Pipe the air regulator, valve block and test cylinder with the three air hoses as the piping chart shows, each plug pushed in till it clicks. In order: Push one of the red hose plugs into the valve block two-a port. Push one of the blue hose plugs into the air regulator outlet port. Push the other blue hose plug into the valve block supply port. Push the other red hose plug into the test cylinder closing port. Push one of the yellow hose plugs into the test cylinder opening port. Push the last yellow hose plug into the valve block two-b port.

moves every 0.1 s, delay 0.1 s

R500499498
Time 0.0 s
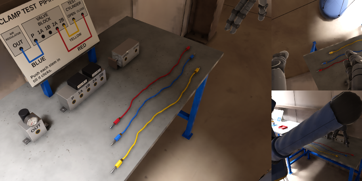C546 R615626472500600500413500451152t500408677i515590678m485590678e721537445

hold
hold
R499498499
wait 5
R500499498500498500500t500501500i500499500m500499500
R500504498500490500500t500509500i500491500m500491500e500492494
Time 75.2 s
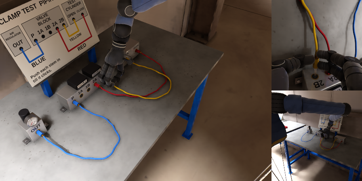C546 R468690444476591467447459426003t500484659i515508662m485512661e587561480

R493497504
R493497504
R492497504
R491498505
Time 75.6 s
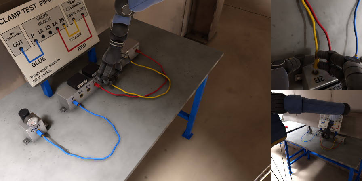C546 R465690446476591467446459426003t500484659i515508662m485512661e585561479

R492498505t500520487i500482488m500483489
R491497506
R489497507
R488498508
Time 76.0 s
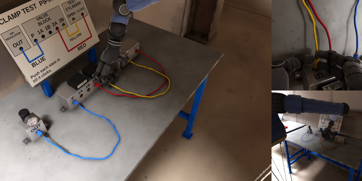C546 R463690448476591467446459426003t500484659i515508662m485512661e583562478

R491498506
hold
hold
R495498502t500516489i500485490m500487491
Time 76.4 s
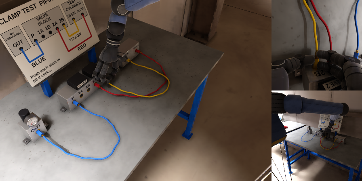C546 R462690448476591467446459426003t500484659i515508662m485512661e581562477

R497499500t500502495i500502496m500501496
R498499499t500487499i500520499m500513498
Rt500480500i500526499m500520500
R500497498t500480502m500522501
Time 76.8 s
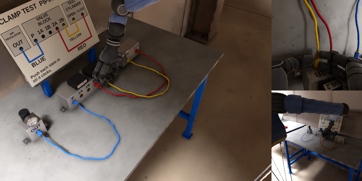C546 R462691448476591468446459426016t500478657i515518660m485516658e581562477

R502494497t500489501m500522501
R506485499t500497500m500516500e503491503
R512475501i500501500
R520465497501500499500m500498501
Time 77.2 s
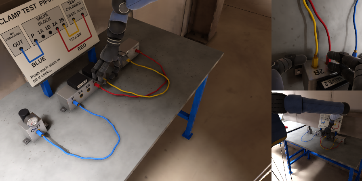C546 R463687449475591468447459426051t500464658i515535660m485540659e583561478

R525458490503499498500m500494501
R528455480507499494500m500493500e507469506
R528455473512500490500m500496500e492463500
R527457468515500488500
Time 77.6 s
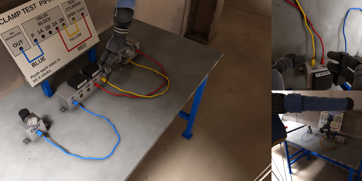C546 R474670444480595474445468423048t500464658i515535660m485536660e591550482

R527458467515500488500
R526461470514500488500e473464489
R524466473512499489500e470465486
R519474479508499492500e477467488
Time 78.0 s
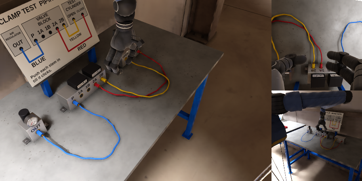C546 R486654432494600495441492419048t500464658i515535660m485535660e584534480

R513481485504500495500e486471491
R507489492e492482494
hold
hold
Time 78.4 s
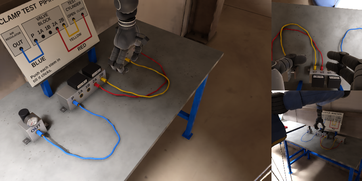C546 R491647427499600500441500419048t500464658i515535660m485535660e579522476

R500499498
hold
hold
hold
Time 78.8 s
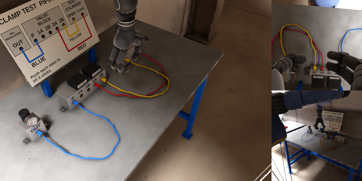C546 R490648427500600500441500419048t500464658i515535660m485535660e578522476

hold
hold
hold
hold
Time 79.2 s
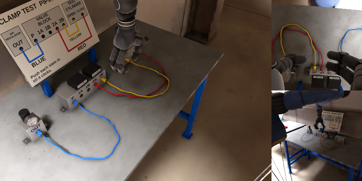C546 R491648427500600500441500419048t500464658i515535660m485535660e578522476

hold
hold
hold
hold
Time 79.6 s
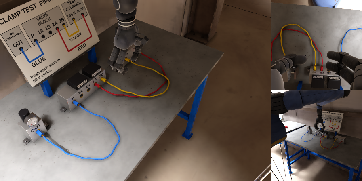C546 R491648427500600500441500419048t500464658i515535660m485535660e578522476

done
